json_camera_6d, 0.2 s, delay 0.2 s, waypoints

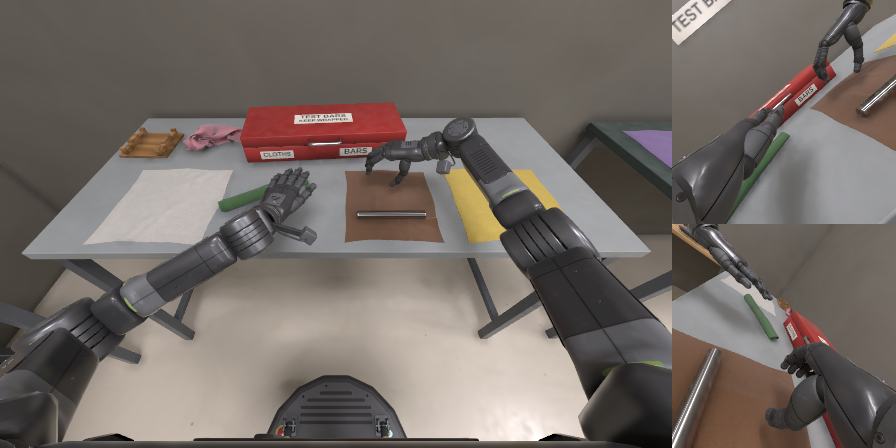R 131 -137 721, -33 51 79, -88 -46 -6, 62, tips 15 8 124, 21 85 126, 4 85 125, -13 86 121, -27 88 109. L -102 -34 646, 10 24 97, -18 96 -22, 30, tips 55 -104 74, 27 -143 97, 5 -153 102, -18 -145 97, -40 -123 85. Base. Head 0 49. Camera 1395, 0 -64 -77
{"right": {"position": [0.131, -0.137, 0.721], "rotation": [-0.335, 0.724, -0.603, -0.884, -0.463, -0.064], "gripper": 0.062, "thumb": [0.015, 0.008, 0.124], "index": [0.021, 0.085, 0.126], "middle": [0.004, 0.085, 0.125], "ring": [-0.013, 0.086, 0.121], "little": [-0.027, 0.088, 0.109]}, "left": {"position": [-0.102, -0.034, 0.646], "rotation": [0.978, 0.156, -0.136, -0.183, 0.958, -0.219], "gripper": 0.030, "thumb": [0.055, -0.104, 0.074], "index": [0.027, -0.143, 0.097], "middle": [0.005, -0.153, 0.102], "ring": [-0.018, -0.145, 0.097], "little": [-0.040, -0.123, 0.085]}, "base": [0.000, 0.000, 0.000], "head": [0.000, 0.849]}

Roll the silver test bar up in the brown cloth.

{"right": {"position": [0.130, -0.136, 0.720], "rotation": [-0.348, 0.722, -0.598, -0.882, -0.469, -0.052], "gripper": 0.063, "thumb": [0.015, 0.008, 0.124], "index": [0.021, 0.085, 0.126], "middle": [0.004, 0.086, 0.125], "ring": [-0.013, 0.086, 0.121], "little": [-0.027, 0.088, 0.109]}, "left": {"position": [-0.053, -0.008, 0.608], "rotation": [0.971, 0.183, -0.155, -0.216, 0.948, -0.234], "gripper": 0.030, "thumb": [0.056, -0.104, 0.074], "index": [0.027, -0.144, 0.096], "middle": [0.005, -0.153, 0.102], "ring": [-0.018, -0.145, 0.097], "little": [-0.040, -0.123, 0.085]}, "base": [0.000, 0.000, 0.000], "head": [0.000, 0.849]}
